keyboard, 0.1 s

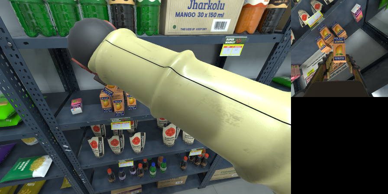R -121 187 436, -15 55 82, -84 -51 18, 45. Base. Head -10 32. Camera 397, 0 53 85, 100 0 0

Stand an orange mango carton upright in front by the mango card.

> a13 f7 s3 i1 q3 l3 x9
